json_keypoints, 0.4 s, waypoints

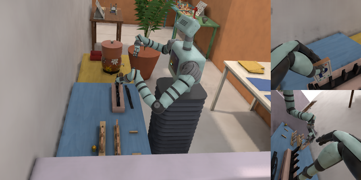R 314 -317 321, 18 50 -85, 28 80 53, 81, tips 13 -10 103, 18 89 104, 3 90 105. L 472 -8 232, -1 -54 -84, -100 1 1, 6, tips 13 -28 104, 17 -46 106, 4 -46 106. Base. Camera 596 1383 1113, -15 -82 -55, -99 12 9
{"right": {"points": [292.6, -377.7, 422.7, 300.1, -357.6, 294.4, 328.6, -277.4, 348.0], "thumb": [12.7, -10.5, 103.3], "index": [17.8, 89.1, 104.2], "middle": [3.4, 89.7, 105.2]}, "left": {"points": [473.1, 56.9, 333.3, 458.6, -7.8, 232.5, 484.5, -8.1, 232.3], "thumb": [12.8, -27.7, 104.4], "index": [17.0, -46.2, 105.9], "middle": [3.6, -46.2, 105.9]}, "base": [0.0, 0.0, 0.000]}

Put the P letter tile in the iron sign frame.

{"right": {"points": [292.3, -376.7, 423.1, 299.9, -356.7, 294.7, 328.4, -276.5, 348.3], "thumb": [12.6, -10.3, 103.3], "index": [17.8, 89.0, 104.3], "middle": [3.4, 89.6, 105.3]}, "left": {"points": [473.4, 58.6, 295.5, 461.7, -6.7, 195.0, 481.7, -7.2, 195.0], "thumb": [13.7, -43.1, 99.5], "index": [16.6, -36.1, 101.4], "middle": [3.2, -40.1, 103.3]}, "base": [0.2, -0.5, 0.000]}
